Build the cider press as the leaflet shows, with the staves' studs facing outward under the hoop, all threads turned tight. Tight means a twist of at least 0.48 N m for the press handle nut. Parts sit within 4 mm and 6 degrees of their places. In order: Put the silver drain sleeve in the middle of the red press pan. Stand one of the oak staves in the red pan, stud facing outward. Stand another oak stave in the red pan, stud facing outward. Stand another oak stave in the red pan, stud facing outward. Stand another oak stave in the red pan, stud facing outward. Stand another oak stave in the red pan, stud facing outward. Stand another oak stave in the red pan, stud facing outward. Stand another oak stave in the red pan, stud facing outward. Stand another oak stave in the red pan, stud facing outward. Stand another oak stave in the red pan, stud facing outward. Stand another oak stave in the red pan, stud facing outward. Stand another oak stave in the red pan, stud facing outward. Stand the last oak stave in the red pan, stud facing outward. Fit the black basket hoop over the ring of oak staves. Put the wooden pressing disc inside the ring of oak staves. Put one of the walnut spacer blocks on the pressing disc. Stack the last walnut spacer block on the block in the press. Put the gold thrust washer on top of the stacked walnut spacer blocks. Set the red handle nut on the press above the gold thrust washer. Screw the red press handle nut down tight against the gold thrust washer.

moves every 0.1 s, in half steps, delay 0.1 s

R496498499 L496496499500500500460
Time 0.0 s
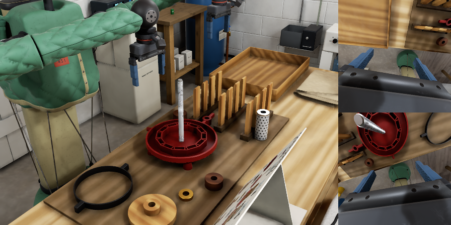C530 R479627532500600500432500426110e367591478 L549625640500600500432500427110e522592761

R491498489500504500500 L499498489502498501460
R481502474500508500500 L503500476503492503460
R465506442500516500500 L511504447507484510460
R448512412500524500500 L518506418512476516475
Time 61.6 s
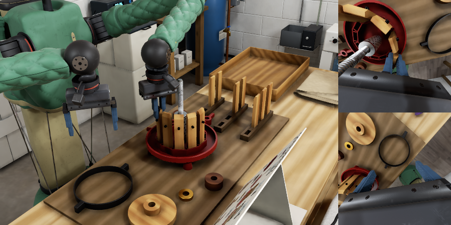C530 R443637469500600500402500481110e318602470 L487651512500600500409500459011e521575633

hold
L499498504500500500516
hold
hold
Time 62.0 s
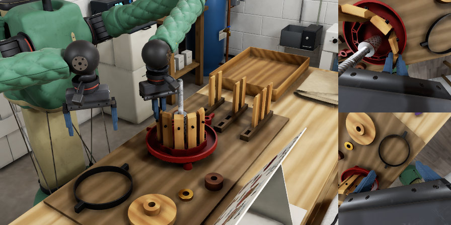C530 R443637469500600500402500481110e318602470 L487652512499600500409499459014e522575633

hold
L499486502
L501468504
L503436505e489484495
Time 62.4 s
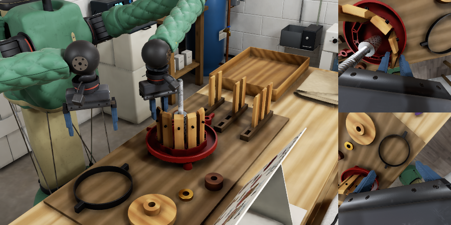C530 R443637469500600500402500481110e318602470 L487649512499600500409499459027e521574633

L507400506500502500500e484470499
L516374511500506500500e484466504
L529370517500510500500e489470509
L547386524500516500500e497480516
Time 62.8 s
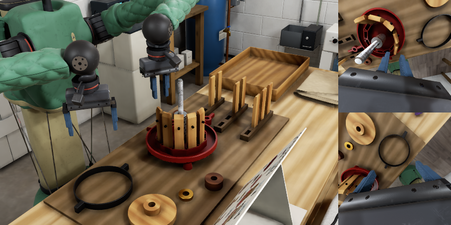C530 R443637469500600500402500481110e318603470 L490629513499600500407499462027e519567636

L563412528500522500500e505494518
L583450537500528500503e518514524
L601488546500534500500e531532530
L614514552500538500500e540546534
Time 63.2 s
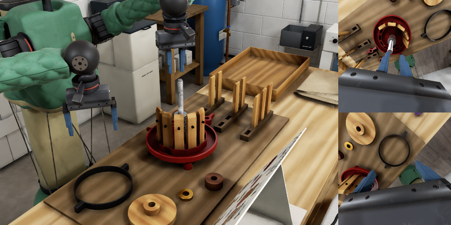C530 R443637469500600500402500481110e318603470 L504614519499600500402499479030e521564644

L616528552501540498500e538550534
L618536553501542498500e536552533
L616536552500542500500e533552530
L618536553500540500500e532552528
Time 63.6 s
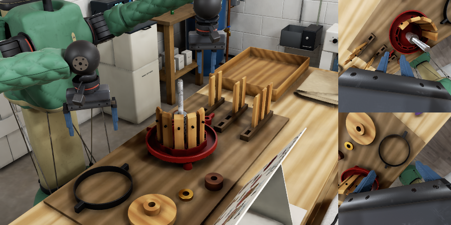C530 R443637469500600500402500481110e318603470 L532622530499600500401499512030e531574658

L618536553501540498500e528552525
L618536553501540498500e524552524
L616536552500540500500e520548516
L610544551500540500500e519550514
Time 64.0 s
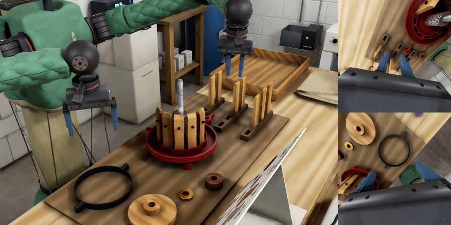C530 R443637469500600500402500481110e318603470 L554629539500600500407499537030e535581664

L597554545498536499500e519552507
L572562533499526498500e515548498
L546572522501514498500e511546491
L519564512501506498500e508540486
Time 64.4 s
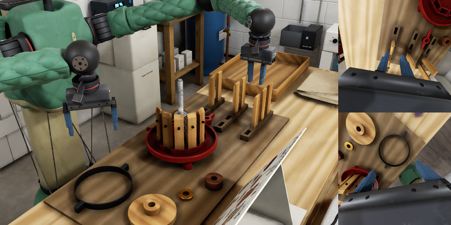C530 R443637469500600500402500481110e317603470 L574643547500600500418500557030e540591671

L507548506e505530483
L499522502500502500500
hold
hold
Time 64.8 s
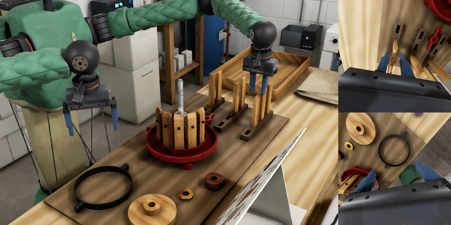C530 R443637469500600500402500481110e318603470 L574650548500600501419500559030e541594671

L499496504
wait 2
L499498502
hold
L498496501
hold
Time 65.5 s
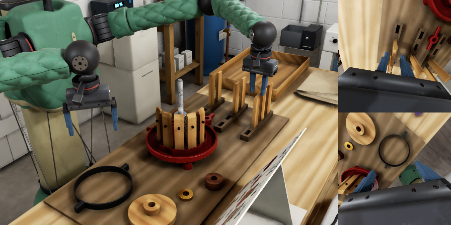C530 R443637469500600500402500481110e318603470 L574650548500600501419500559030e541594671

hold
hold
L499508502
L499520502498500499500
L499532504
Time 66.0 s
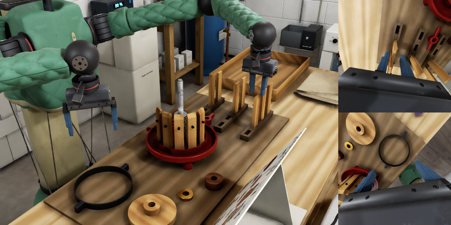C530 R443637469500600500402500481110e318603470 L574653548500600500419500559030e541595671

L501538504
L501534504
L499526504500500500470
L499512504
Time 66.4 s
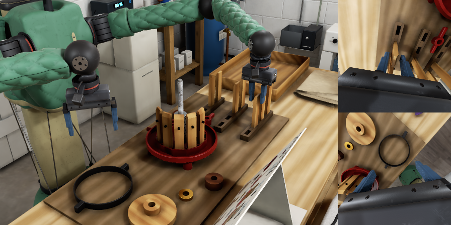C530 R443637469500600500402500481110e318603470 L574659548500600500419500559030e542599671

hold
hold
L499494502
L499478502e495496480
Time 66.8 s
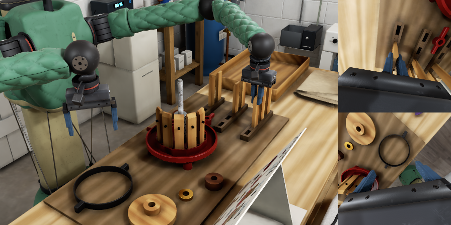C530 R443637469500600500402500481110e317603470 L574660548500600500419500559011e542599672

L497456503e493484479
L487422502500498500500e491474481
L472400504500496500500e489464482
L443402504500492500500
